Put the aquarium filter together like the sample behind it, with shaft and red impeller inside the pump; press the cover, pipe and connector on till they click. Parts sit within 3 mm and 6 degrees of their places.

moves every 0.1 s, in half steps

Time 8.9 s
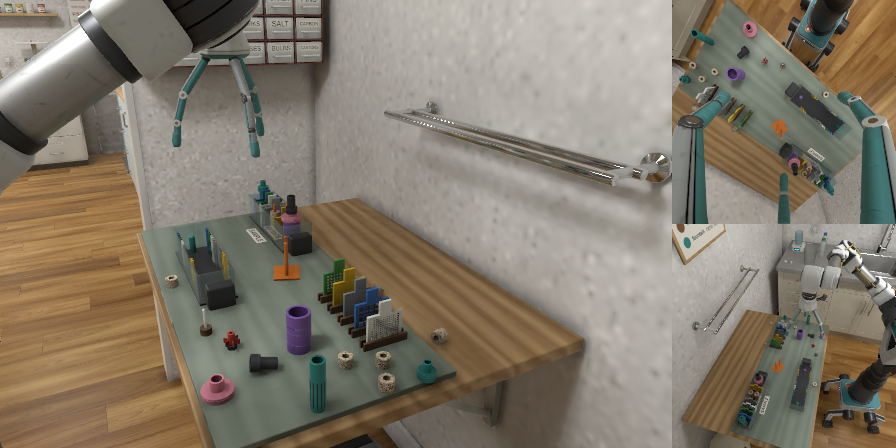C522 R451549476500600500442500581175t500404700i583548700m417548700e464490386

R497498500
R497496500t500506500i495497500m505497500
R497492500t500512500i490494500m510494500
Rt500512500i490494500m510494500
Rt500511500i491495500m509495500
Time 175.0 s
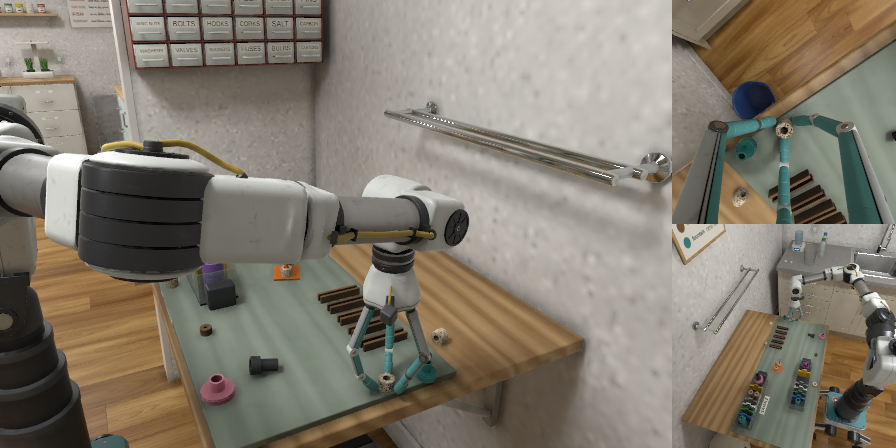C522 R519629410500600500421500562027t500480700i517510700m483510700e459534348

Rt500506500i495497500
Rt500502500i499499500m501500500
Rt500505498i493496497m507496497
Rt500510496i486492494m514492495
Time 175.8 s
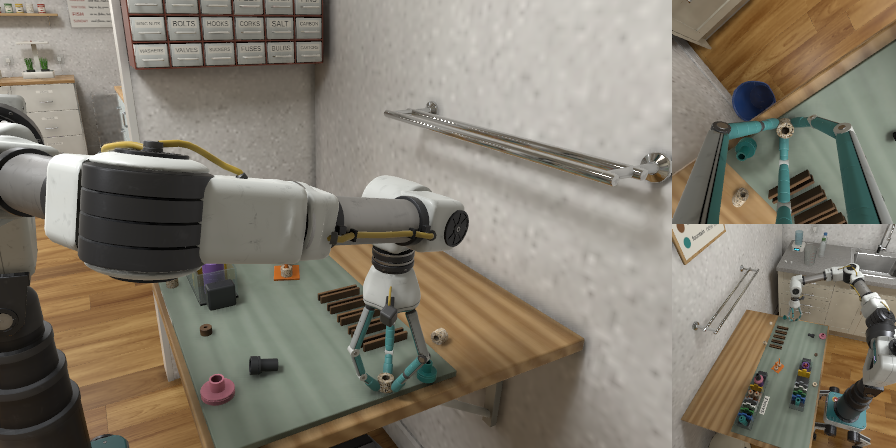C522 R519629410500600500422500562019t500485698i514509699m486508699e459534348

R496480504
R492464512
R483454531
R469454558
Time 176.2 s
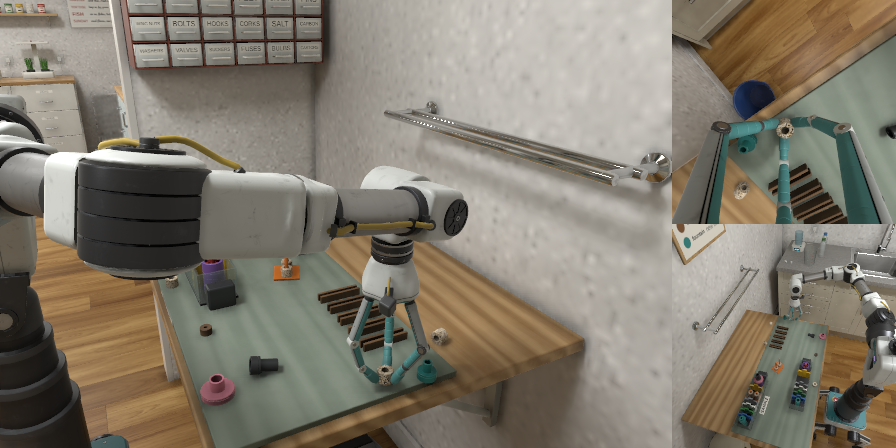C522 R519626411500600500422500562019t500485698i514509699m486508699e459533348

R456460587
R446466610e531476547
R438468622i482488492m518492493e534472555
R435468628e539472568
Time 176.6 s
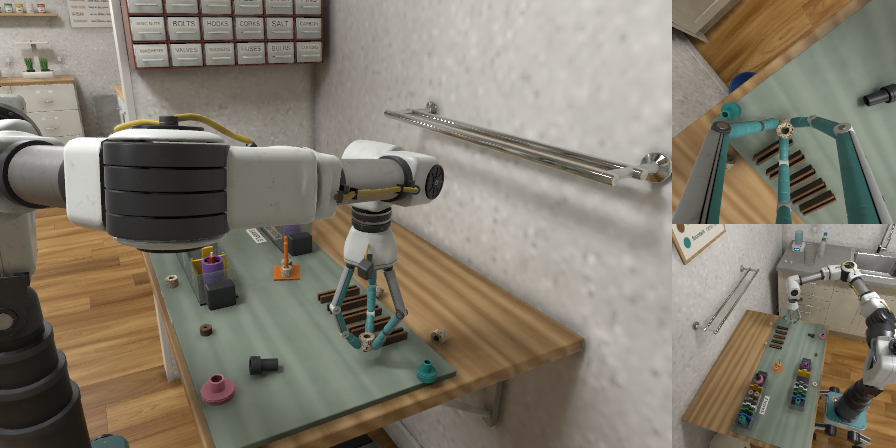C522 R513620425500600500421501562019t500485698i514509699m486508699e463529354

R434468629501500501500e539474573
R434468629
R434468629
R433468631
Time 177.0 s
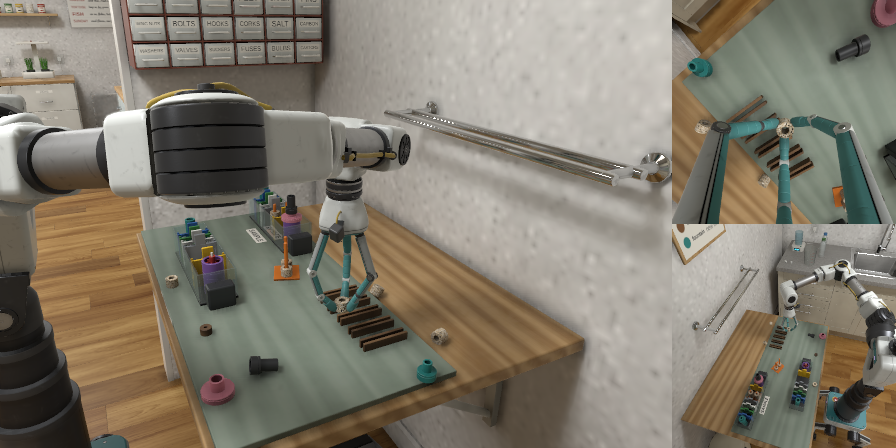C522 R501615448500600500422500562019t500485699i515508699m487508699e470525367

R434468629
R434468629e529472602
R433470631
R434468629
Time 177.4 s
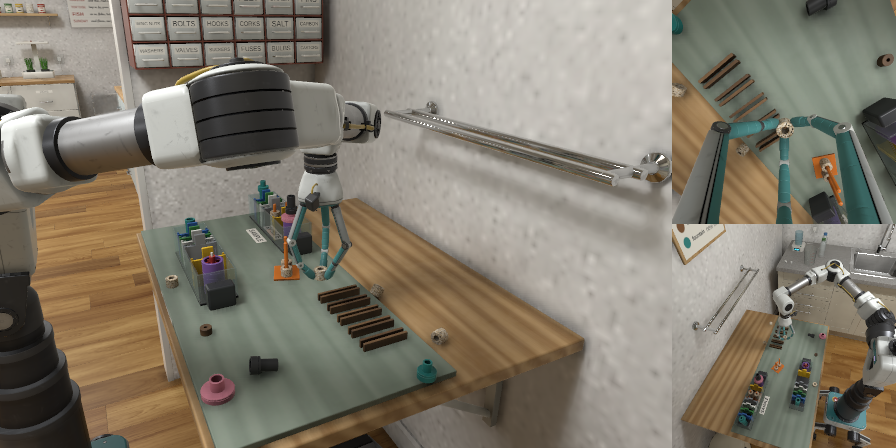C522 R491610469500600500421500562019t500485699i515508699m487508699e475520384

R433468631
R434468629i481490493
R435470628
R438470625
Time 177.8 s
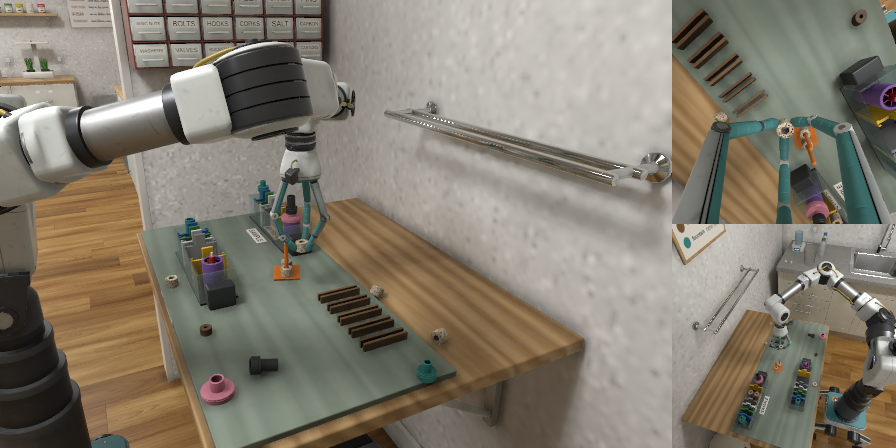C522 R481605490500600500422500562019t500485698i514509699m486508699e477516403

R442474615e494482608
R447480600e491486597
R460494577e491494575
R471512552e497512551
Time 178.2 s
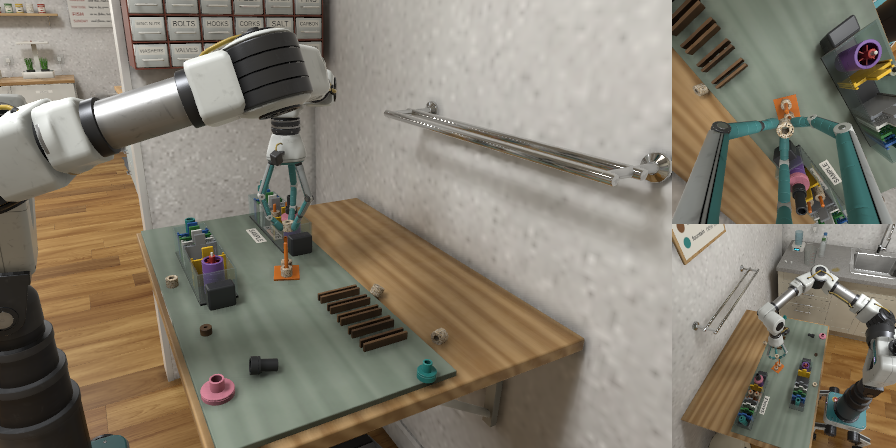C522 R472602508500600500422500562019t500485698i514509699m486508699e475514420

R483522528
R492520512
R496510504
hold
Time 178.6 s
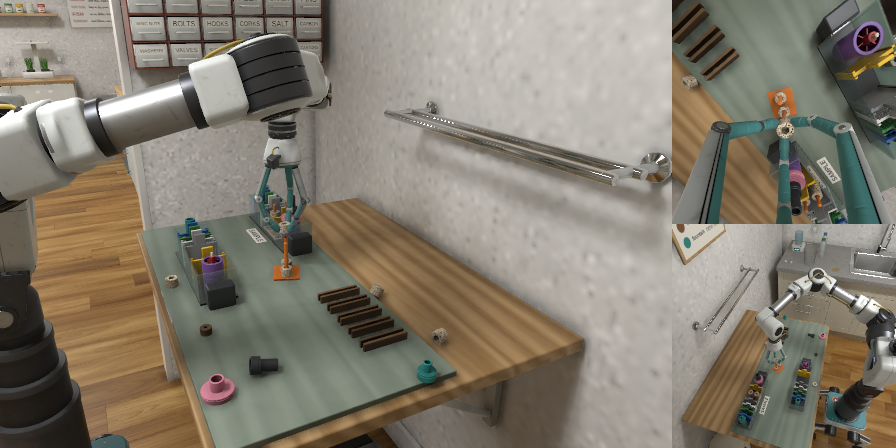C522 R470605511500600500422500562019t500485698i514509699m486508699e475516424

hold
R497500500
hold
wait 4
R499500501
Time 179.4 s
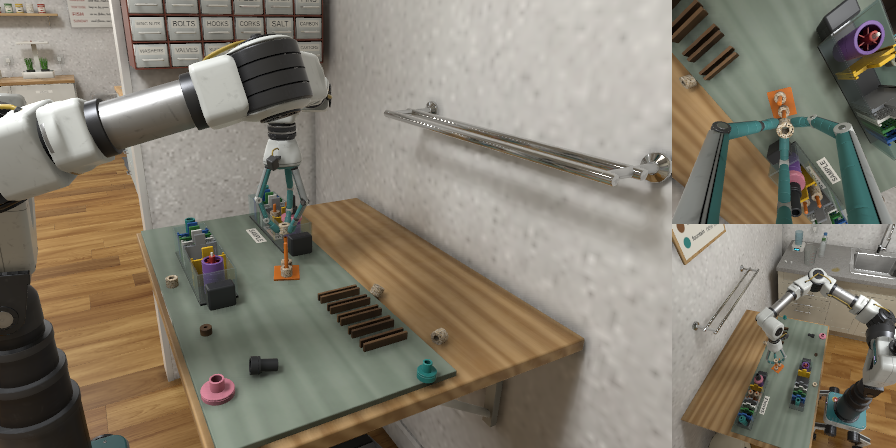C522 R470606511500600500422500562019t500485698i514509699m486508699e475516424

R500504500
R500512500
R500520500
R499532499t500511497i481489492m518492494
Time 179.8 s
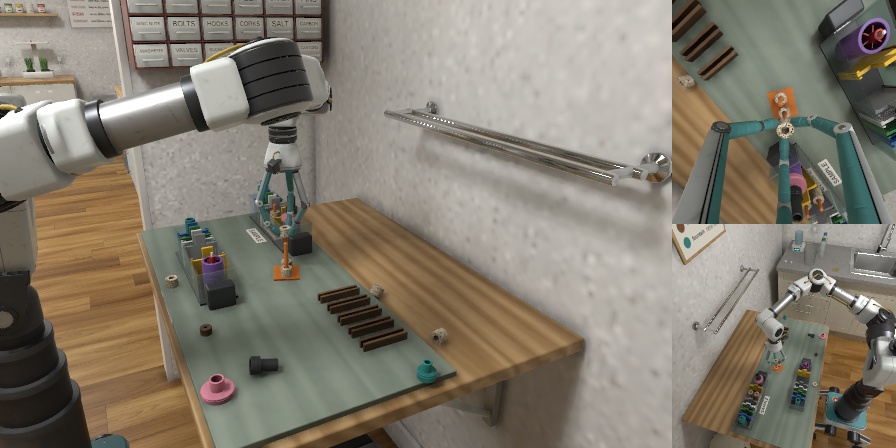C522 R471608511500600500422500562019t500485698i514509699m486508699e476517424

R497544500
R497556500
R499562501
R497560500
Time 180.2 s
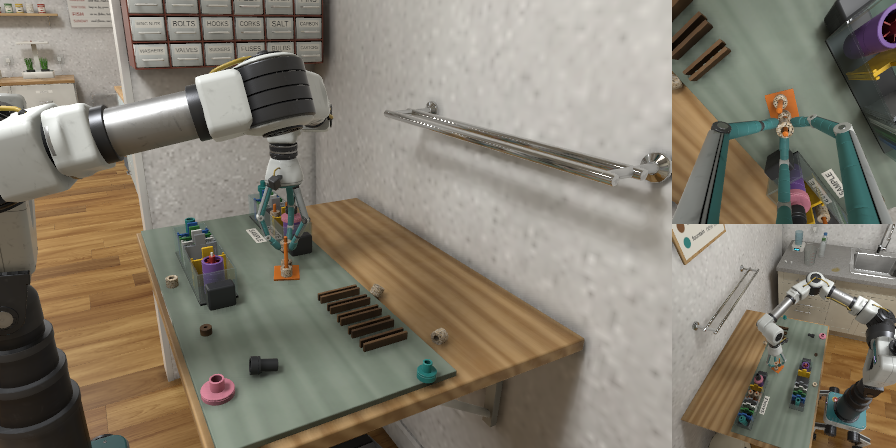C522 R471617511500600500422500562019t500485699i515509699m487508699e476521425

R499548501
R496532502
R497518500
hold
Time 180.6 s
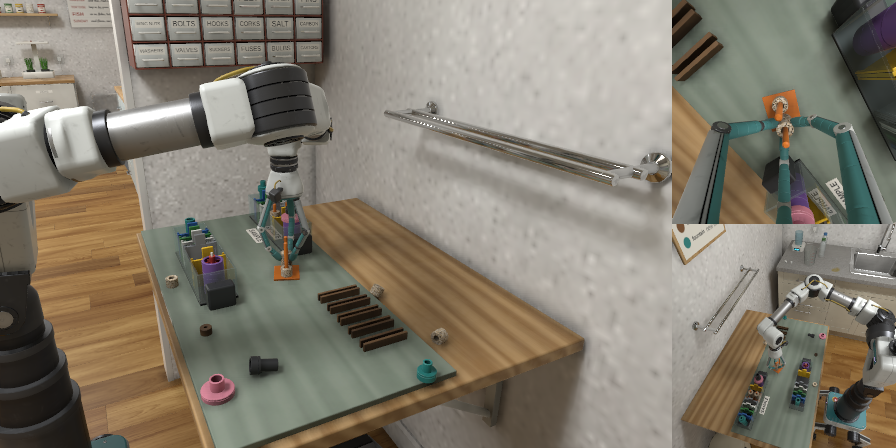C522 R471623511500600500422500562019t500485699i515509699m487508699e477525426

R497502500
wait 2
R499496501t500506498i490495496m509496497
R499494501t500501500i500500501m500500501
Rt500499500i501500500m499500500
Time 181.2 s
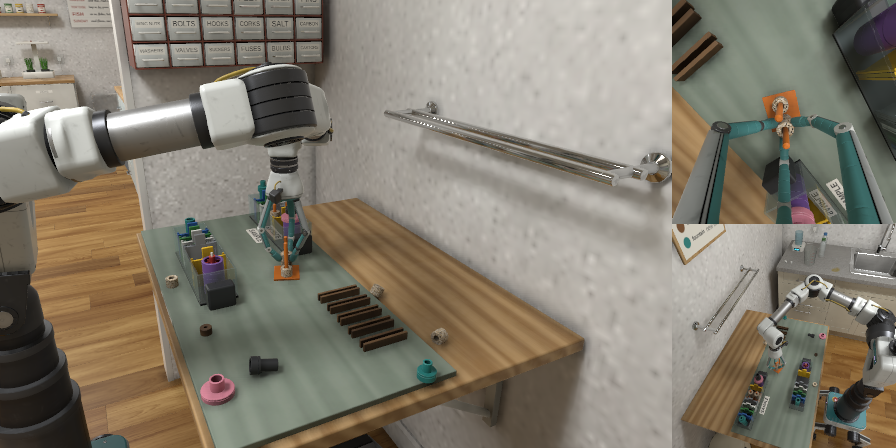C522 R471623511500600500422500562020t500485699i515509700m486509700e477525426

R496494502t500498500i501500500m499501500
Rt500498500i501501499m499501499
Rt500497500i502501500m498501500
Rt500494500i505503500m495503500
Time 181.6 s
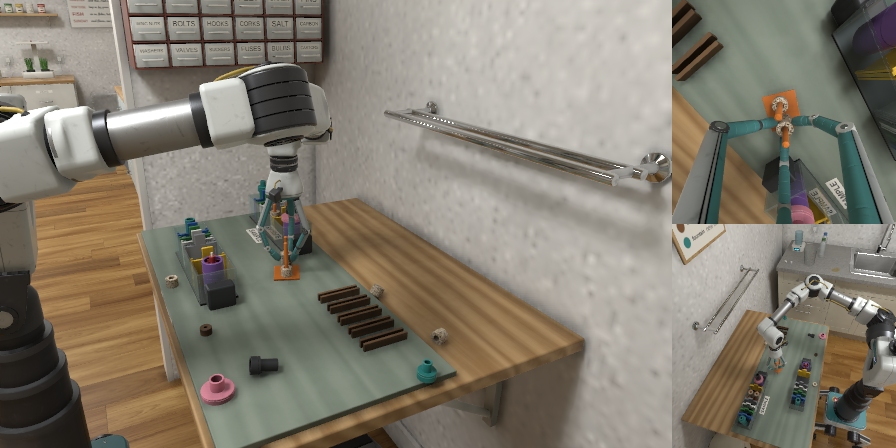C522 R471623511500600500422500562025t500482699i517510700m484510699e477525426

Ri504502500
Rt500496500m496502500
hold
R497494500
